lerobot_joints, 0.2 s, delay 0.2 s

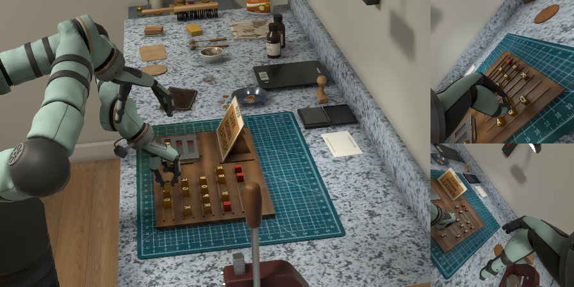R joints 114 83 -60 120 133 -115 103, 419 -207 326, 0 0 -100, 100 0 0, 81, tips 13 -10 103, 18 89 104, 3 90 105. L joints 108 30 -89 103 89 -86 119, 472 -62 70, -5 0 -100, -99 16 5, 3, tips 13 -29 104, 14 -52 105, 5 -37 55. Torso joints 240. Base. Camera 260 -1457 952, 20 85 -49, 96 -27 -6
{"right_j1.pos": 114.2, "right_j2.pos": 83.3, "right_j3.pos": -59.7, "right_j4.pos": 120.3, "right_j5.pos": 133.2, "right_j6.pos": -114.6, "right_j7.pos": 102.8, "right_grip.pos": 100, "right_thumb_x.pos": 12.6, "right_thumb_y.pos": -10.3, "right_thumb_z.pos": 103.3, "right_index_x.pos": 17.8, "right_index_y.pos": 89.0, "right_index_z.pos": 104.3, "right_middle_x.pos": 3.4, "right_middle_y.pos": 89.6, "right_middle_z.pos": 105.3, "left_j1.pos": 107.5, "left_j2.pos": 30.2, "left_j3.pos": -89.2, "left_j4.pos": 103.0, "left_j5.pos": 89.1, "left_j6.pos": -86.4, "left_j7.pos": 119.2, "left_grip.pos": 4, "left_thumb_x.pos": 12.7, "left_thumb_y.pos": -28.8, "left_thumb_z.pos": 104.0, "left_index_x.pos": 13.8, "left_index_y.pos": -52.1, "left_index_z.pos": 105.3, "left_middle_x.pos": 5.3, "left_middle_y.pos": -36.7, "left_middle_z.pos": 54.5, "t1.pos": 239.9, "forward.pos": 0.0, "left.pos": 0.0, "turn_left.pos": 0.0}

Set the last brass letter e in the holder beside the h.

{"right_j1.pos": 114.2, "right_j2.pos": 83.5, "right_j3.pos": -59.7, "right_j4.pos": 120.4, "right_j5.pos": 133.3, "right_j6.pos": -114.6, "right_j7.pos": 102.7, "right_grip.pos": 100, "right_thumb_x.pos": 12.6, "right_thumb_y.pos": -10.3, "right_thumb_z.pos": 103.3, "right_index_x.pos": 17.8, "right_index_y.pos": 89.0, "right_index_z.pos": 104.3, "right_middle_x.pos": 3.4, "right_middle_y.pos": 89.6, "right_middle_z.pos": 105.3, "left_j1.pos": 103.0, "left_j2.pos": 45.5, "left_j3.pos": -88.4, "left_j4.pos": 109.2, "left_j5.pos": 90.5, "left_j6.pos": -82.3, "left_j7.pos": 107.2, "left_grip.pos": 1, "left_thumb_x.pos": 13.8, "left_thumb_y.pos": -41.2, "left_thumb_z.pos": 99.6, "left_index_x.pos": 15.4, "left_index_y.pos": -39.0, "left_index_z.pos": 100.9, "left_middle_x.pos": 5.3, "left_middle_y.pos": -37.7, "left_middle_z.pos": 52.5, "t1.pos": 239.9, "forward.pos": 0.0, "left.pos": 0.0, "turn_left.pos": 0.0}
